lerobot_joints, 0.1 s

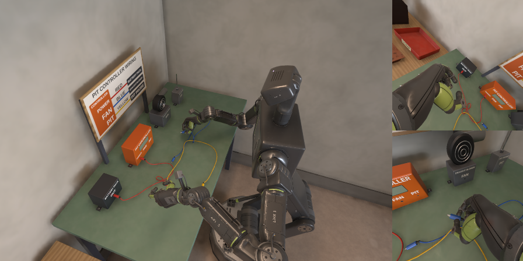R joints 14 27 -18 124 9 -92 94, 484 -210 901, 36 45 -81, 59 -79 -18, 1, tips 18 34 106, 18 56 108, 6 45 62, -10 43 56, -22 42 51. L joints 45 89 -45 129 57 -40 123, 476 281 1080, 46 -75 -48, -74 -62 26, 12, tips 17 -28 106, 17 -66 108, 6 -44 74, -10 -40 66, -22 -39 59. Torso joints 433. Base. Camera 235 816 1963, 12 -70 -70, -98 -18 1
{"right_j1.pos": 14.0, "right_j2.pos": 27.1, "right_j3.pos": -17.7, "right_j4.pos": 123.8, "right_j5.pos": 9.0, "right_j6.pos": -92.4, "right_j7.pos": 93.9, "right_grip.pos": 1, "right_thumb_x.pos": 17.9, "right_thumb_y.pos": 34.3, "right_thumb_z.pos": 106.1, "right_index_x.pos": 18.5, "right_index_y.pos": 56.4, "right_index_z.pos": 108.0, "right_middle_x.pos": 6.4, "right_middle_y.pos": 45.0, "right_middle_z.pos": 62.5, "right_ring_x.pos": -10.1, "right_ring_y.pos": 42.6, "right_ring_z.pos": 56.2, "right_little_x.pos": -22.2, "right_little_y.pos": 41.8, "right_little_z.pos": 50.7, "left_j1.pos": 45.3, "left_j2.pos": 89.2, "left_j3.pos": -45.5, "left_j4.pos": 129.0, "left_j5.pos": 57.1, "left_j6.pos": -39.9, "left_j7.pos": 123.5, "left_grip.pos": 13, "left_thumb_x.pos": 17.2, "left_thumb_y.pos": -27.6, "left_thumb_z.pos": 106.2, "left_index_x.pos": 17.2, "left_index_y.pos": -66.5, "left_index_z.pos": 108.0, "left_middle_x.pos": 6.1, "left_middle_y.pos": -43.5, "left_middle_z.pos": 74.2, "left_ring_x.pos": -9.7, "left_ring_y.pos": -40.3, "left_ring_z.pos": 65.9, "left_little_x.pos": -21.5, "left_little_y.pos": -38.6, "left_little_z.pos": 59.0, "t1.pos": 433.1, "forward.pos": 0.0, "left.pos": 0.0, "turn_left.pos": 0.0}

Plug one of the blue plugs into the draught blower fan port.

{"right_j1.pos": 14.5, "right_j2.pos": 26.1, "right_j3.pos": -16.0, "right_j4.pos": 122.1, "right_j5.pos": 6.2, "right_j6.pos": -96.0, "right_j7.pos": 99.0, "right_grip.pos": 0, "right_thumb_x.pos": 18.7, "right_thumb_y.pos": 42.2, "right_thumb_z.pos": 102.1, "right_index_x.pos": 20.5, "right_index_y.pos": 48.4, "right_index_z.pos": 103.7, "right_middle_x.pos": 6.3, "right_middle_y.pos": 45.0, "right_middle_z.pos": 62.4, "right_ring_x.pos": -10.2, "right_ring_y.pos": 42.7, "right_ring_z.pos": 56.1, "right_little_x.pos": -21.9, "right_little_y.pos": 41.8, "right_little_z.pos": 50.6, "left_j1.pos": 45.2, "left_j2.pos": 89.2, "left_j3.pos": -45.6, "left_j4.pos": 129.0, "left_j5.pos": 56.9, "left_j6.pos": -39.7, "left_j7.pos": 123.6, "left_grip.pos": 13, "left_thumb_x.pos": 17.2, "left_thumb_y.pos": -27.5, "left_thumb_z.pos": 106.9, "left_index_x.pos": 16.9, "left_index_y.pos": -66.4, "left_index_z.pos": 107.9, "left_middle_x.pos": 6.1, "left_middle_y.pos": -43.4, "left_middle_z.pos": 73.8, "left_ring_x.pos": -9.7, "left_ring_y.pos": -40.3, "left_ring_z.pos": 66.1, "left_little_x.pos": -21.3, "left_little_y.pos": -38.6, "left_little_z.pos": 59.0, "t1.pos": 434.1, "forward.pos": 0.0, "left.pos": -0.2, "turn_left.pos": 0.0}
